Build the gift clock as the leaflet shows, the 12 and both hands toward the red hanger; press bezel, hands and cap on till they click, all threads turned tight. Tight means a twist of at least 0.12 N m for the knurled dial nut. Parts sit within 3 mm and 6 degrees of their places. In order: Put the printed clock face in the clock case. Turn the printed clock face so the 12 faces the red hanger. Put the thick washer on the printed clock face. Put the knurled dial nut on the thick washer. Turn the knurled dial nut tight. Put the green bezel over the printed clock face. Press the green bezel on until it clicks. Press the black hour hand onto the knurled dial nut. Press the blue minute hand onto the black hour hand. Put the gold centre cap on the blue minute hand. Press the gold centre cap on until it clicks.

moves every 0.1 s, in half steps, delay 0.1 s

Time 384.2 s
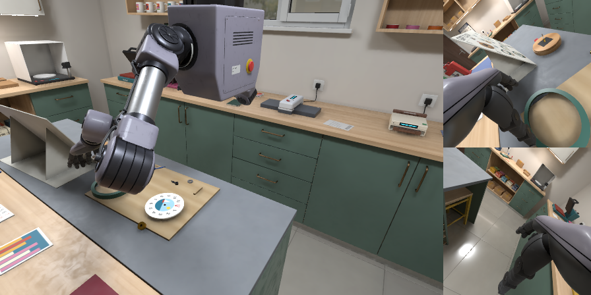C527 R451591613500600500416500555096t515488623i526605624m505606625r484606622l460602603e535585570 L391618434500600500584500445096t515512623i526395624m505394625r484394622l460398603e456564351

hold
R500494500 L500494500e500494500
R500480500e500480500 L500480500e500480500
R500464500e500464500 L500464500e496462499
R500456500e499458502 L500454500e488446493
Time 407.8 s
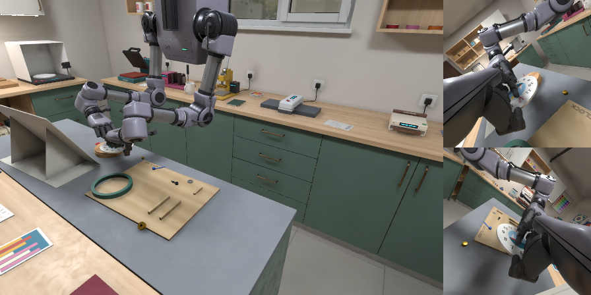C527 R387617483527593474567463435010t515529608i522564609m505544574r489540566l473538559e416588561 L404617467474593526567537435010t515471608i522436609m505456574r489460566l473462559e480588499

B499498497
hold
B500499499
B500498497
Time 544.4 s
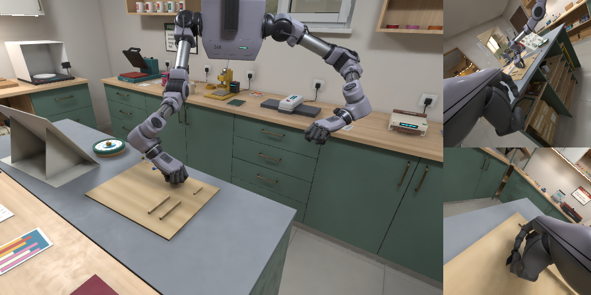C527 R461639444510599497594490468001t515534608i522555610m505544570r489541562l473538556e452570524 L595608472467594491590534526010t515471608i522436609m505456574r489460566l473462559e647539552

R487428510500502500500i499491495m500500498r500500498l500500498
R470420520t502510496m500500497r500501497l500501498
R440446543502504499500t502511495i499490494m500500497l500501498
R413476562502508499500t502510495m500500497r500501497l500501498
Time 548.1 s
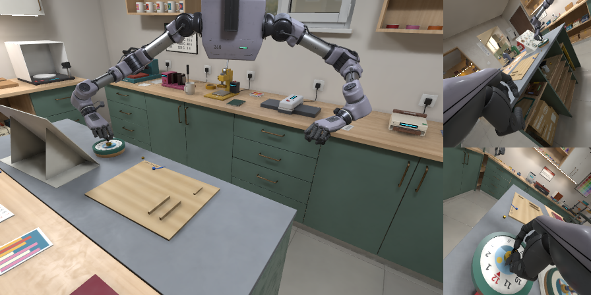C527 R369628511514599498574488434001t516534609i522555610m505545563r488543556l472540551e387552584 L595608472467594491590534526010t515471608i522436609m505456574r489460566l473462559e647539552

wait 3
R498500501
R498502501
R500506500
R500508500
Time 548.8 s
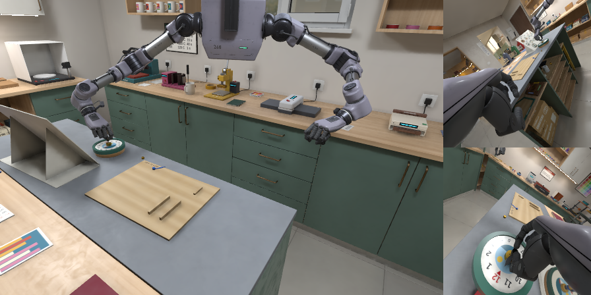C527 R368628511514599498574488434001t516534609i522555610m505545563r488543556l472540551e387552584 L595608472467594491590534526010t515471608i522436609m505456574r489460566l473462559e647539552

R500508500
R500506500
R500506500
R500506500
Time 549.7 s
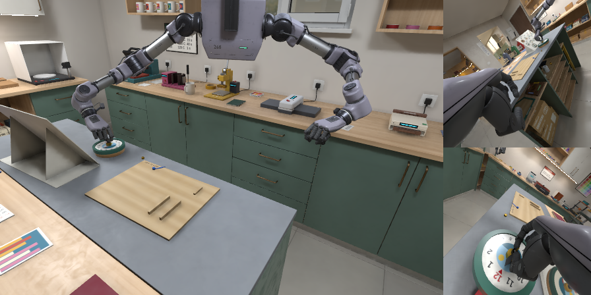C527 R369630511514599498574488434001t516534609i522555610m505545563r488543556l472540551e388553583 L595608472467594491590534526010t515471608i522436609m505456574r489460566l473462559e647539552

hold
R501504502500496500500
R501504502500492500500
R501508502
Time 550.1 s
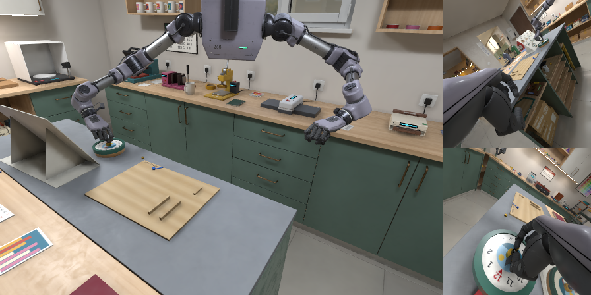C527 R368630511514599498575488435001t516534609i522555610m505545563r488543556l472540551e388554582 L595608472467594491590534526010t515471608i522436609m505456574r489460566l473462559e647539552

R502512503
R503516505i499493496
R503520505t501508497i499491495
Rt501511496i499488494
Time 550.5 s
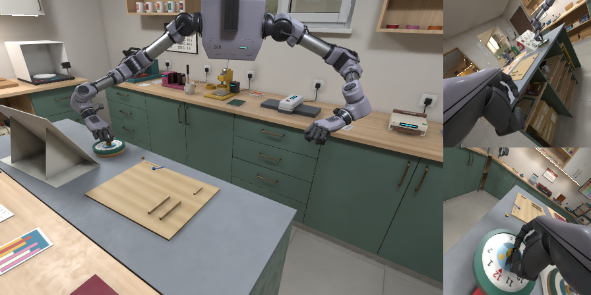C527 R368631511514599498576488437001t516535608i522556610m505545563r488543556l472540551e389554581 L595608472467594491590534526010t515471608i522436609m505456574r489460566l473462559e647539552

Rt501514494i499486492
R502508503t502517492i499483490
R502502503
R501498502
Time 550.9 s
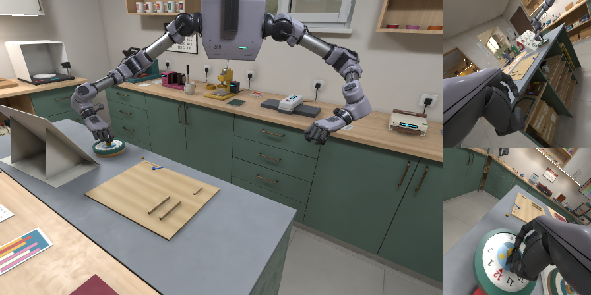C527 R368631511514599498576488437001t516535608i522556609m505545563r488543556l472540551e389555581 L595608472467594491590534526010t515471608i522436609m505456574r489460566l473462559e647539552

R500498500t502516492
R500498500t502514493i499485491
Rt501512494i499487492
R500498500t501510495i499489493
Rt501509495i499491494
Rt501507496i500492495
Rt501506497i500493496
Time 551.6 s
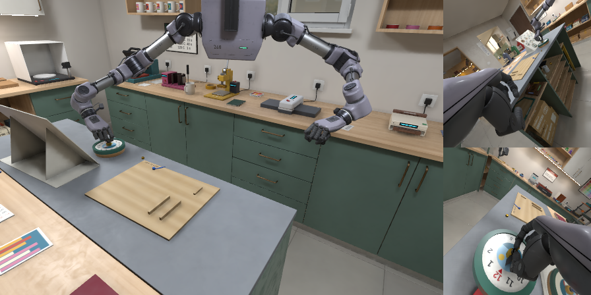C527 R369630511514599498576488436001t516534609i522555610m505545563r488543556l472540551e388554581 L595608472467594491590534526010t515471608i522436609m505456574r489460566l473462559e648539552

Rt501504498i500495497
Rt500502499i500498499
Rt500499500i500501500
hold
Rt500498500i500502500
Rt500497500i500505500m500499503r500499503l500499502
Rt500494500i501507499m500499506r500499505l500499504
Rt500496500r500499505l500499504
Rt500499500m500500506r500499505l500499505
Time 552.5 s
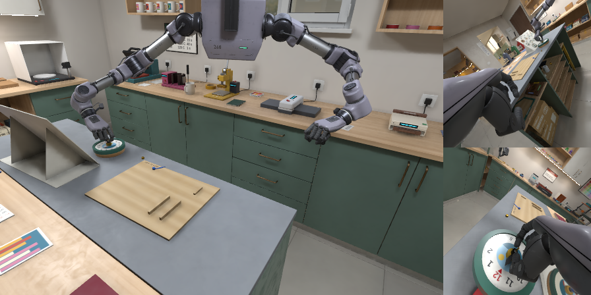C527 R369630511514599498576488437006t516531609i522560610m505544565r488542559l472540553e388554581 L595608472467594491590534526010t515471608i522436609m505456574r489460566l473462559e647539552

Rm500500506r500499505
R500498500t500501500m500500505r500499504l500499503
R500490500r500499503l500499502
R500480500
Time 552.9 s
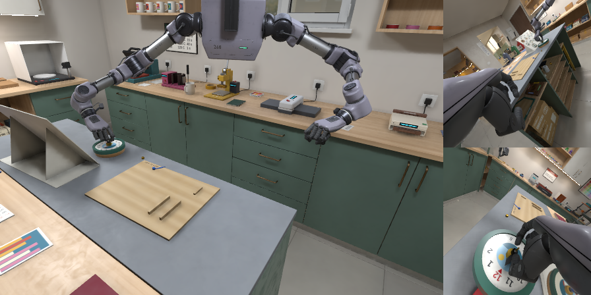C527 R369630511514599498576488437008t516530609i522563609m505543572r489541564l473539558e388554581 L595608472467594491590534526010t515471608i522436609m505456574r489460566l473462559e647539552

R503466498500502500500m500500501
R514456492500506500500
R540464478498518501500
R569482463498530501500
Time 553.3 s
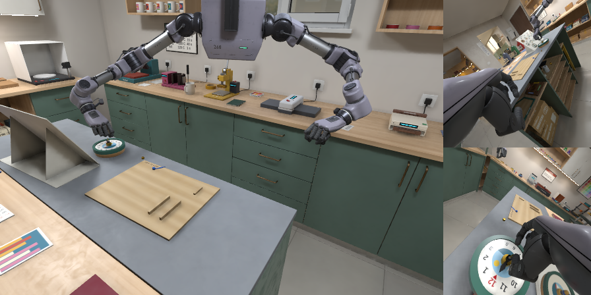C527 R370623510514599498575488435008t516530609i522563609m505544574r489540566l473538559e385548586 L595608472467594491590534526010t515471608i522436609m505456574r489460566l473462559e647539552

R590494452499538503500
R598498445499542503500
R602500445497542502500
R605500441495544503500
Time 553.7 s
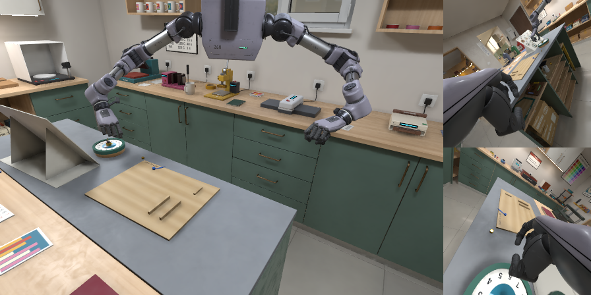C527 R387620500510599495555490417008t516530609i522563609m505544574r489540566l473538559e385547594 L595608472467594491590534526010t515471608i522436609m505456574r489460566l473462559e647539552

R602500441495544503500
R602498441498544504500
R600498442499546505500
R599502440499546505500
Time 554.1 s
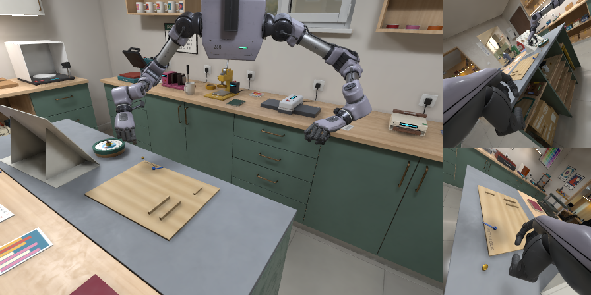C527 R410620487506599491526489404008t516530609i522563609m505544574r489540566l473538559e409573595 L595608472467594491590534526010t515471608i522436609m505456574r489460566l473462559e647539552

R599512443500544504500
R591524445500540504500
R556544461502524503500
R519560477502510503500
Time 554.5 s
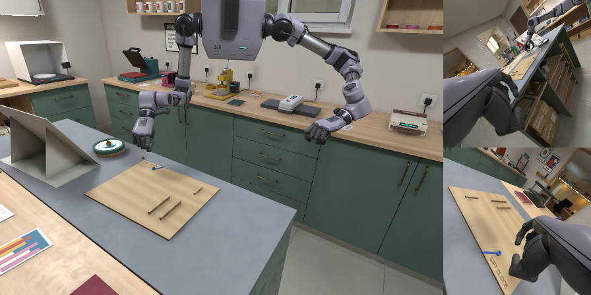C527 R428622476501599489497489401008t516530609i522563609m505544574r489540566l473538559e453590580 L595608472468594491590534526010t515471608i522436609m505456574r489460566l473462559e647539552

R495550484
R493534485
R494518490
hold
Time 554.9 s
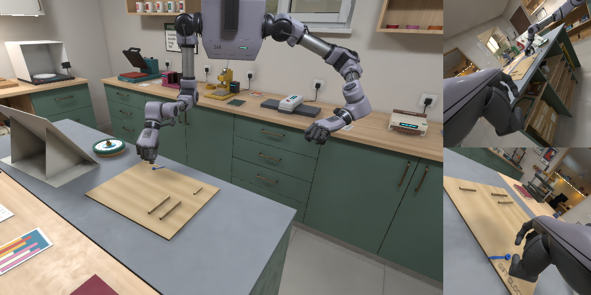C527 R431633470499599490490490401008t516530609i522563609m505544574r489540566l473538559e458591576 L595608472467594491590534526010t515471608i522436609m505456574r489460566l473462559e647539552

hold
R500500500
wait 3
R501514502t500497500i500502500
R502526503
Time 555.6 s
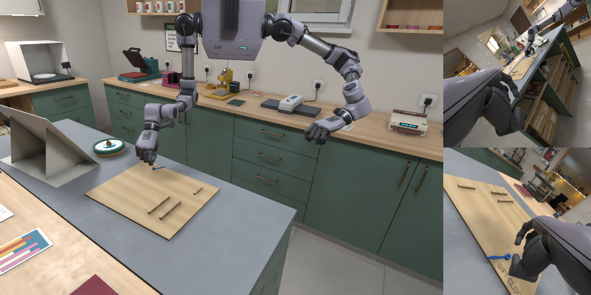C527 R431634470499599490490490401008t516530609i522563609m505544574r489540566l473538559e458591575 L595608472467594491590534526010t515471608i522436609m505456574r489460566l473462559e647539552

R502528503
R501524502t500499500
R500518500
R500510500
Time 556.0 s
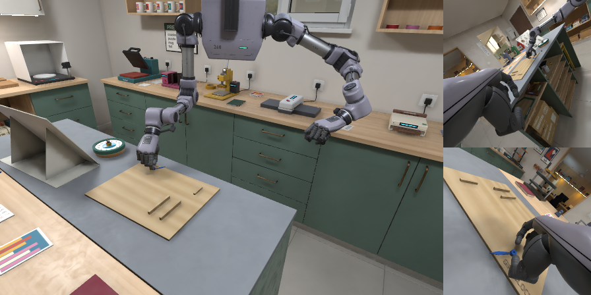C527 R431640470499599490490490401012t516527609i523565610m505544574r489540566l473538559e458591576 L595608472467594491590534526010t515471608i522436609m505456574r489460566l473462559e647539552

R500504500
hold
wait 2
Rt500504500i500497500
Rt500506500i500495500
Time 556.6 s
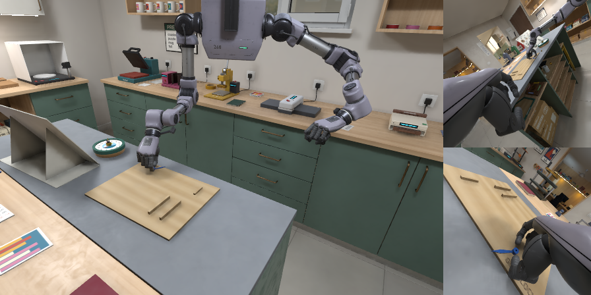C527 R431641470499599490490490401012t515527609i523565610m505544574r489540566l473538559e458591576 L595608472467594491590534526010t515471608i522436609m505456574r489460566l473462559e647539552

hold
Ri500495500
Ri500495500
Rt500501500i500495500
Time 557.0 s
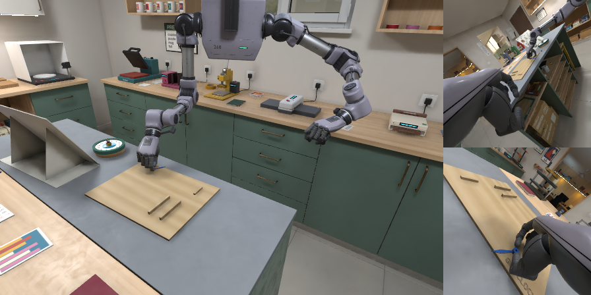C527 R431641470499599490490490401004t516533609i522559610m505544574r489540566l473538559e458591576 L595608472467594491590534526010t515471608i522436609m505456574r489460566l473462559e647539552

Rt500502500
Rt500504500
Rt501504498i500496498
Rm500500498r500500498l500500499
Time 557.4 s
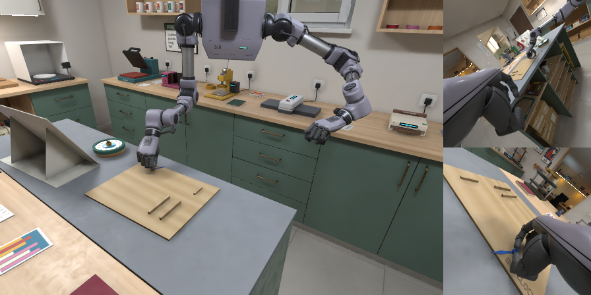C527 R431641470499599490490490401001t515534609i522556610m505544574r489540566l473538559e458591576 L595608472467594491590534526010t515471608i522436609m505456574r489460566l473462559e647539552

Rt501504498i500494498m500500497l500500498
Ri499494497r500500497
R500498500t500505498m500500497l500500498
R500494500t501506497i500494496r500501498l500501498
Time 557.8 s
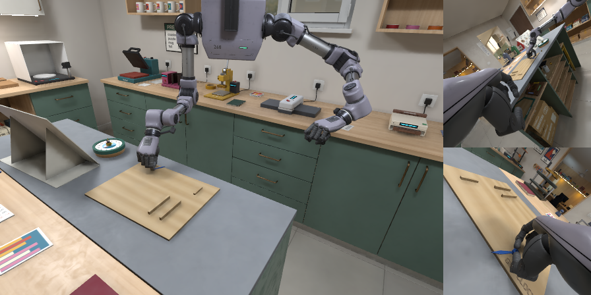C527 R431641470499599490490490401000t516534609i522555610m505544572r489540564l473538557e458591576 L595608472467594491590534526010t515471608i522436609m505456574r489460566l473462559e647539552

R500478500t501507497i500493496m500500497r500501498
R500456500t501508497i499492496m500500497r500500497l500501498
R493436504500494500500t501509496i499491495m500500497r500500497l500500498
R481420511500486500500m500500497l500500498
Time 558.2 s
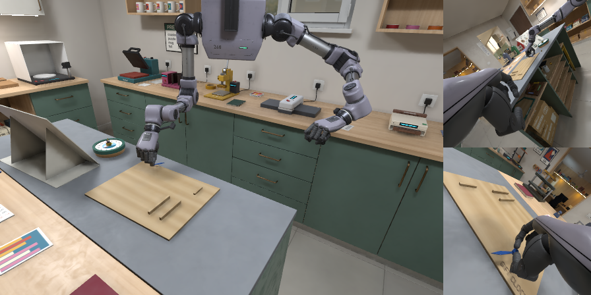C527 R431634471499599490490490401000t515534609i522555610m505544568r489541561l473539555e458591576 L595608472467594491590534526010t515471608i522436609m505456574r489460566l473462559e647539552

R457430526500468500500i499490494m500500497r500501498l500501498
R430460542502444499500i499491495r500501498l500501498
R414484555502430499500t502508496i500492495m500501498r500501498l500501498
R409494558501426497500t502507497i499493496m500501498r500501498l500501498
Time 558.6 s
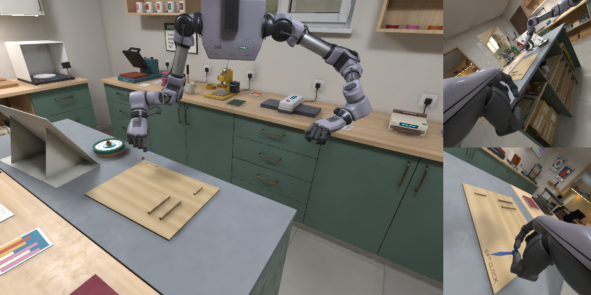C527 R422623476501599490515490402000t515534609i522555610m505544565r488541558l472539553e436588582 L595608472467594491590534526010t515471608i522436609m505456574r489460566l473462559e647539552

R409502558501426497500r500501498
R404502558501426497500t502506497i500494496
R404500558501428497500
R406498557501428497500t502505498i500494497
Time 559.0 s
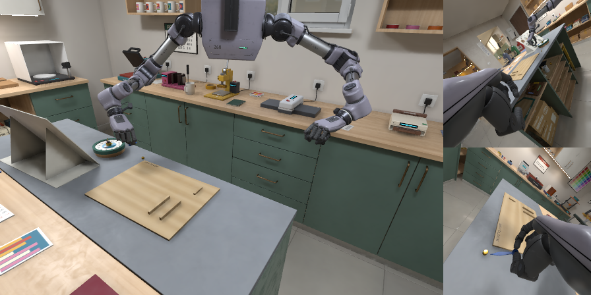C527 R400623491506600493570491429001t515534609i522555610m505545563r488543556l472540551e400567588 L595608472467594491590534526010t515471608i522436609m505456574r489460566l473462559e647539552

R408500556501428497500
R408500556502426499500
R416500551502432499500
R428502543502440499500t501505498i500495497r500500501
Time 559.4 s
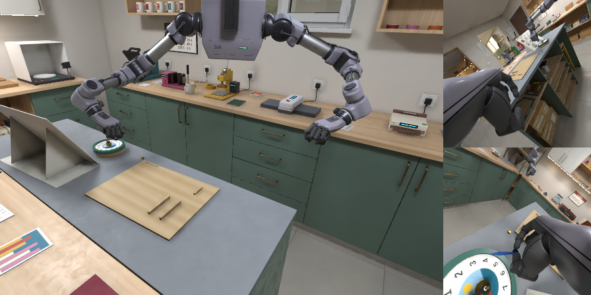C527 R380622504509600497597490476001t515534609i522555610m505545563r488543556l472540551e392559576 L595608472467594491590534526010t515471608i522436609m505456574r489460566l473462559e647539552

R448502534502456499500m500500501l500499501
R463502524503468501500t501504498i500496497m500500502r500499502
R477500516503480501500l500499502
R491500508501490502500m500499502r500499502
